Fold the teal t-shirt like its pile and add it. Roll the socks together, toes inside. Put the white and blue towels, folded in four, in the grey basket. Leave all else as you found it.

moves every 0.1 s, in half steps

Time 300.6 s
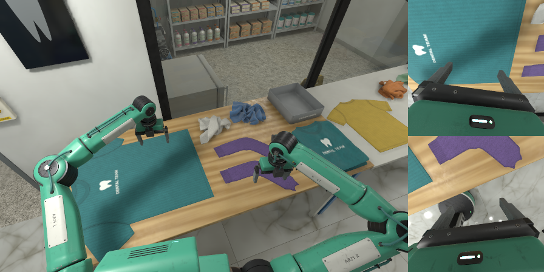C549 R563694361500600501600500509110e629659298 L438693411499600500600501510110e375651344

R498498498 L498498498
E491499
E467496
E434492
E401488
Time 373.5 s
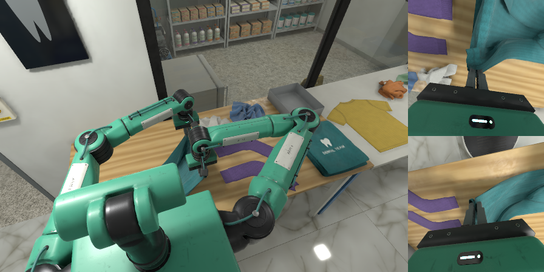C549 R494693368500600500405500469006e585640384 L477693422501600500405501469003e404641363

R493446496 L493446496501500498500
R491446495501500496500 L491444495501500496500e494474498
R489446494 L489444494501500496500e489470494
R487446494501500498500 L487444494
R489446494501500496500 L487448494501500498500
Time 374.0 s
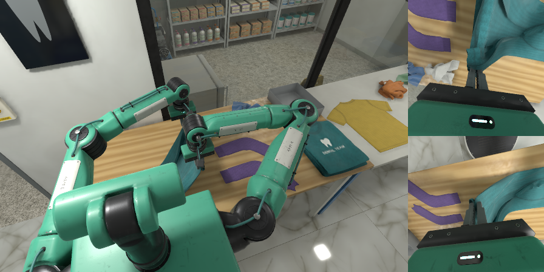C549 R492680368503600501405503469006e581632385 L475680421503600501405503469003e401634362

R489452494 L489452494501500496500
R489460494 L489460494
R491470495501500498500 L491468495
R495478496 L495476496
R497488497 L497488497
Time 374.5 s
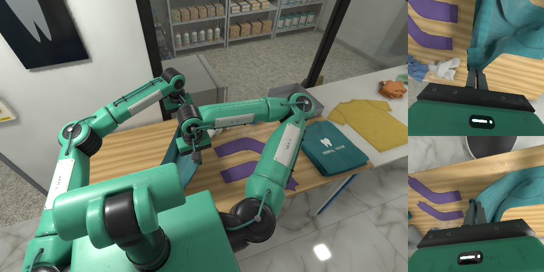C549 R490669367505600501405505469006e577626386 L472669420504600501405505469003e399629361

hold
L499498496
hold
hold
hold
R499498496
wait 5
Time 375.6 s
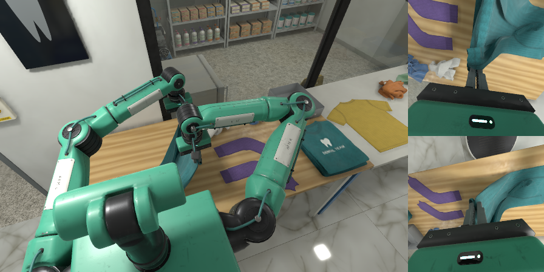C549 R490668367505600501405505469006e576626386 L472668420504600501405504469003e399629361

Re496514505
Re489536513
Re484550518 L497498497
R499498497501502498500e481556521
Re481554519
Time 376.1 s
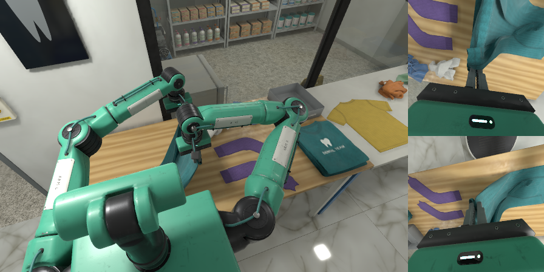C549 R490668367505600501405505469006e573635390 L472668420504600501405504469003e399629361

Re480554517
R497500495e476554515
R492500493e475536513 L492498493501500498500
R484502491 L484500491
R473504487 L473504487e472502497
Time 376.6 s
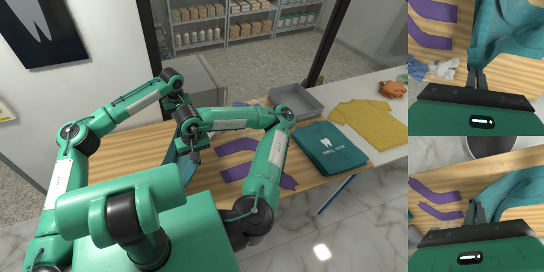C549 R489669366505600501405506469006e567645394 L471668420505600501405505469003e397630360

R463506484501500498500 L464506482501500498500e459502495
R456508479 L456508479e450508492
R449510477 L451510478501500498500e446514491
R449512477503500499500 L449512477501500498500e443514488
R449514477 L447512476501500498500e442514485
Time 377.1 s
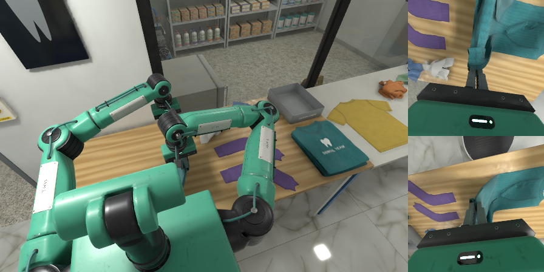C549 R477672362507600502405507469006e552644399 L459672415506600502405507469003e382632358

R447514476501500498500 L447514476501500498500e442514483
R448514479 L449514477501500498500
R448516479501500498500 L448514479501500498500
R447516481 L447514481501500496500
R447516481501500498500 L447516481
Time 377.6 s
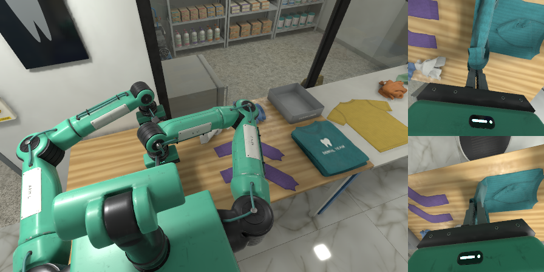C549 R462676356509600502405509469006e534644401 L445676410509600503406509469003e367635352

R447516481503500497500 L447518481501500498500
R450518479 L447518481501500498500e450514473
R450518479501502498500 L447518481501500498500e450512471
R449518481501500498500 L449518481501502496500
R449520481501500498500 L449518481
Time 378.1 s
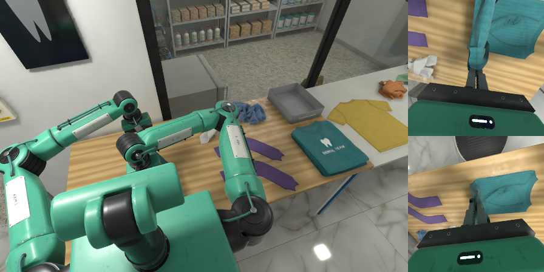C549 R449681352511599503405512470006e516645401 L432681405511599504406511469003e353640345

R449522481501500498500 L449520481501500498500
R451522482501500496500 L451522482501500498500
R453522483 L454524481501500496500
R455524483503500499500 L455524483
R458526482503500499500 L457526484501500498500e464516467
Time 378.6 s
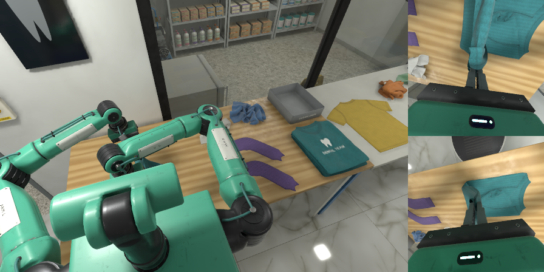C549 R434688347514599504406515470006e501647398 L416688400514599504406515469003e341646336

R459528484501500498500 L459528484501500498500e468512469
R461530485501500496500 L461528485503500497500
R463532486 L461532485501500496500
R463534486503500499500 L461534485501500496500
R463538486501500496500 L463538486501498496500
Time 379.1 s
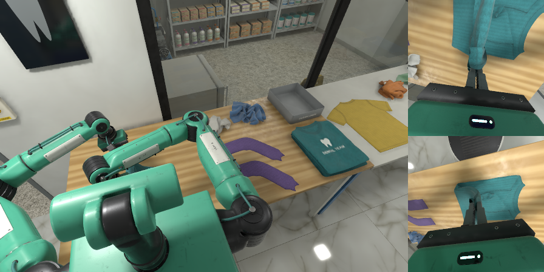C549 R422697343517598506406518470006e489651394 L405697396517598505406518470003e332651326

R463542486501500496500 L464540486
R464542486 L464542486501500498500
R466542487503500499500 L466542487501500496500
R468542488501500496500 L468542488503500497500
R468542488501500496500 L468544488503500497500
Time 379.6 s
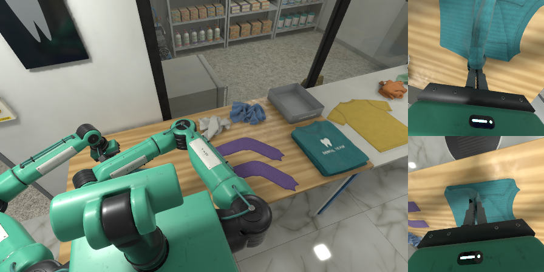C549 R412710340521598506407522470006e478657388 L394710393520598507407521469003e326658317

R472544489 L470544488501500496500e487518475
R474544489503500499500 L472544489501500496500e487514475
R474544489501500496500 L476542490501500496500
R476546490501500496500 L476546490501500496500
R476546490503500497500 L476546490503500497500
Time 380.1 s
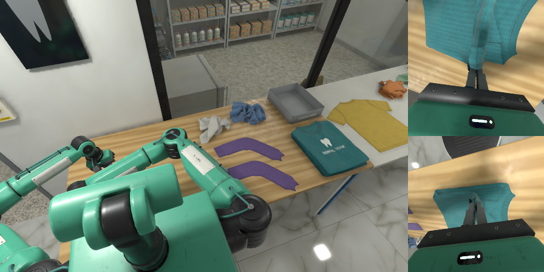C549 R404722337524597507408525470006e470663382 L386722391524597508408525470003e322663309

R478548491503500497500 L476548490501500496500
R478548491501500496500 L478548491502500494500
R480550491501500496500 L480548491
R482550492501500496500 L482550492503500497500
R485544493501500496500 L485546493503500497500
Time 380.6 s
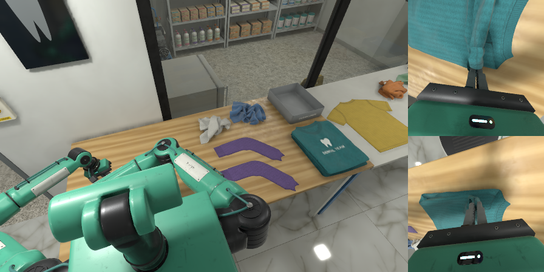C549 R397737335528596509409529471006e463669375 L380737388528596509409529470003e320669303

R487538494 L487538494501500496500
R491530495503500499500e488530479 L491528495
R497520497e493532483 L495520496501498498500
R499510497 L499510497
hold
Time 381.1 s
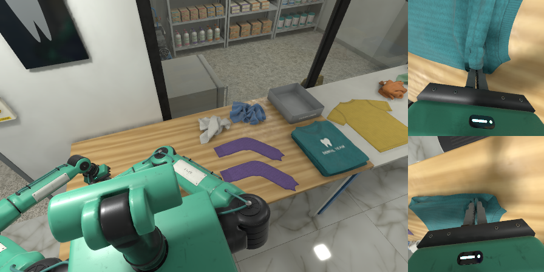C549 R395744334530595510410531471006e460675370 L377744387530595510410531470003e320672301

hold
hold
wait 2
R506498500 L506498500
L508498502
R506498502
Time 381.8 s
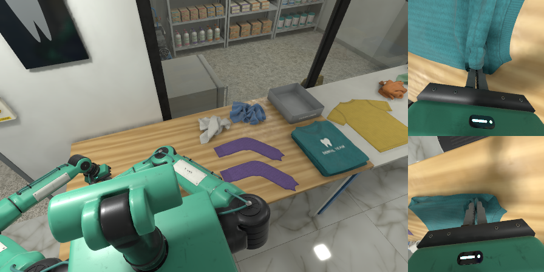C549 R395744334529595510409531471006e461675371 L378744388530595510410531470003e320672301

hold
R503498499
hold
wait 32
R503498499500500500520 L503498499500500500522
hold
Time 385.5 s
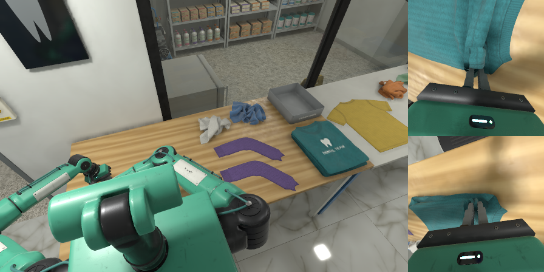C549 R395744334529595510410531471020e461675371 L378744388530595510410531470020e320672301

hold
hold
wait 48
R499486497499500502503 L499486497499502504503
R493474496498500506507 L493472496498502508507
R493460496497500510500 L491458495497500510500e496470507
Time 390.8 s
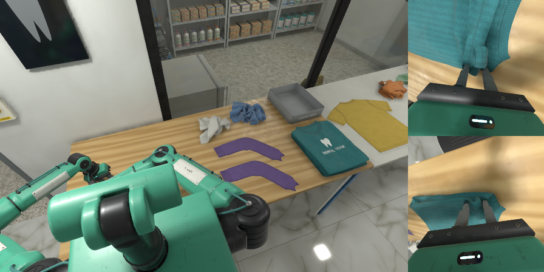C549 R394742334528596509409529471033e461674371 L377741388527596509409529470032e320671302

R495450496496500513504 L496450494496500513504e498468512
R502446501496500513500 L501444498495500515500
R512444502496500513503 L510444503496500513503
R531444508496500511500 L521446513496500511500
R552446515496500511503 L537448521496502511503
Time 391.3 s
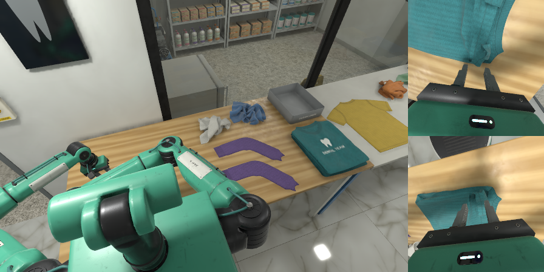C549 R396727335516599506406517470040e468668379 L378727388516599506406517469039e321663307

R567452520495500509500 L550454527496502511500
R575462522495500509500 L556460529496500511500
R575476522497500510500 L556472529497500510500e538482563
R571486521498500508500 L555482526498500508500
R568494518499500504500 L553488524498500506500
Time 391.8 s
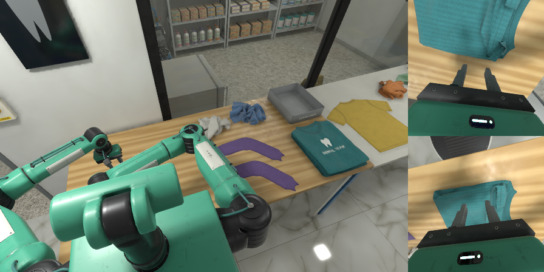C549 R415719341507600502405507469043e488666392 L392718396507600502405507470042e330658323

R566496517499500502503 L555490524499500504503
R567498520499500502500 L557492525
R569498520497500501500 L561492526499500502500
R572500519497500501500 L565494526
R572500519499500502500 L565494527499500504500e552494548
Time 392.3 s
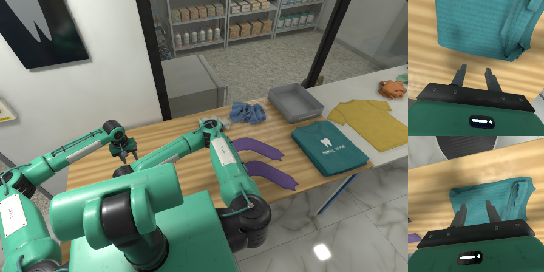C549 R433719347504600501405504469046e508666398 L407717404504600501405504469045e341658336

R573498522499500502500 L567496526e554492547
R573498522499500502500 L569494527501500503500
R573498520499500502500 L571496527499500502500
R573498520499500502500 L571496527499500504503
R565498519499500502500 L566498524
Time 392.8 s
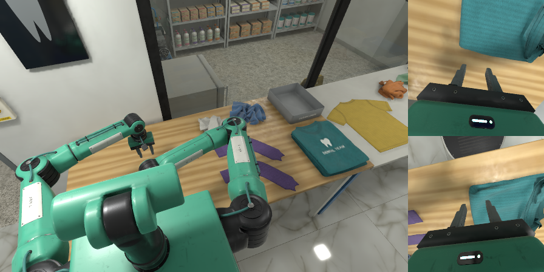C549 R453718353501600501405502469046e532666400 L426716412501600500405501469048e358657348

R556500516499500502500 L556498521
R542500512 L542498514
R530498506 L529498509
L513498504500500500500
R503498499
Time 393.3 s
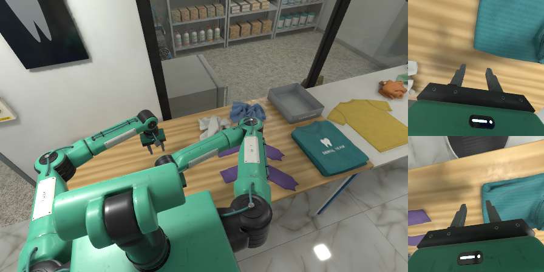C549 R464719357500600500405500469046e545665399 L436716416500600500405500469048e368658353

hold
hold
hold
hold
R499500497 L497498495
R497500497
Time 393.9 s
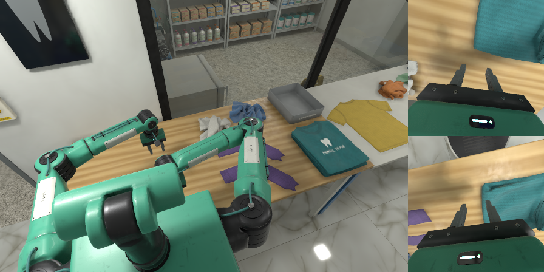C549 R464719357501600500405501469046e545665399 L436716416500600500405500469048e367658353

hold
L499500497
hold
hold
R495504496 L500504494
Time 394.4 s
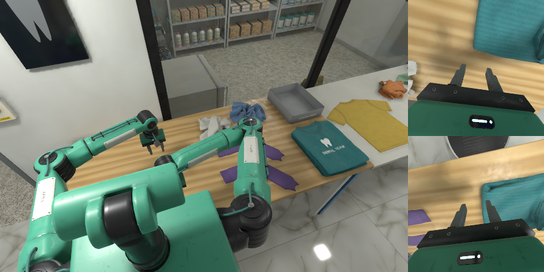C549 R463719357501600500405501469046e545665399 L436716416500600500405500469048e367658353

R490510497 L502512488
R485518499499500502500 L504522482
R481524500 L504530480e497512497
R479532501 L506538477
R477538501 L509544473502500501500
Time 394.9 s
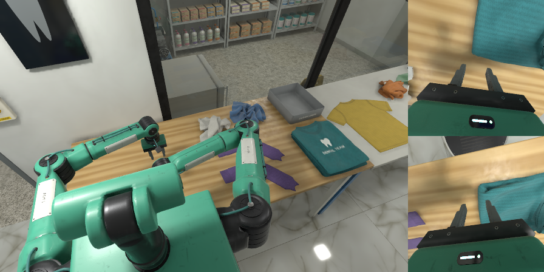C549 R459725357500600500405500469046e542669399 L437723412500600500405500469048e366661352

R479542499 L507548473
R481544500 L507548477
R484546499 L507548479500498500500
R487544500 L507548479
R492542499499498502500 L504544482
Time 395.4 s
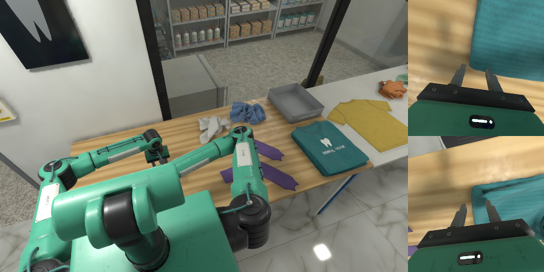C549 R454737357500600500405500469046e538677397 L439737406500600500405500469048e365669351

R492536499 L502536486
R496528499500500500500 L503528490e504510499
R498520499 L502520492
R498510499
hold
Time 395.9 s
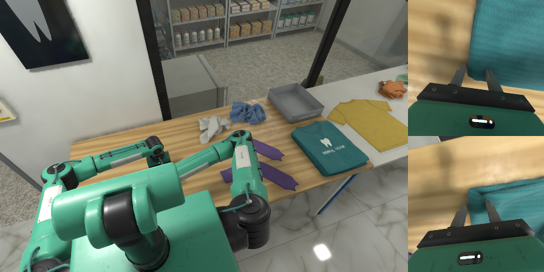C549 R453745358500600499405500469046e537681396 L439745404500600500405500469048e366672350

hold
hold
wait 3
R501500498 L501502498
R501506498 L501508498
R501510498 L501512498
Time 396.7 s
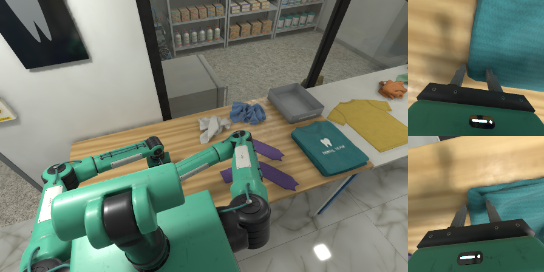C549 R453745358500600499405499469046e537681396 L439745404500600500405500469048e366672350

R499512497 L499512497
R499510497 L499510497
R501508498 L499508497
R501506498 L501506498
R501504498 L501506498
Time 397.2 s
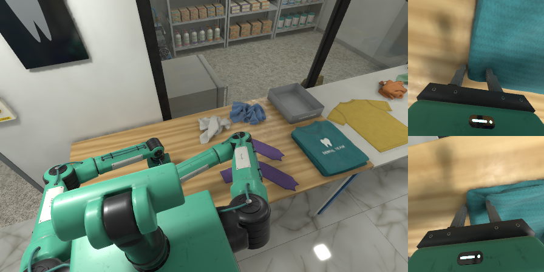C549 R453748358500600499405499469046e537683395 L439748404500600500405500469048e366674350

R501504498
R501504498
R501504498 L501502498
L501504498500500500500
hold
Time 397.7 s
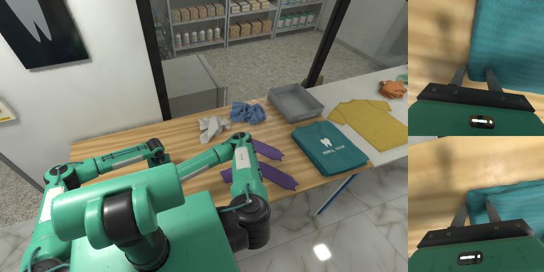C549 R453749358499600499405499469046e538683395 L439749404499600500405499469048e367674350

R501504498
L499504497
hold
R501504498
L501504498
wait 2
R501504498501500498497 L499504497501500498494
R499504497
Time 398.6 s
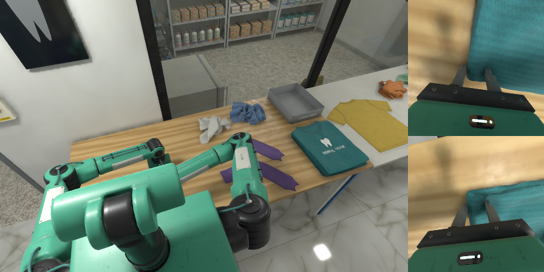C549 R453749358499600500405499469043e538683395 L439749404499600500405499469043e367674350

R497504497501500498494 L497504497500500500494
L497504497
R498504499501500498496 L497504497501500498495
R496504499 L495504496
R497506497501500498494 L495506496501500498495
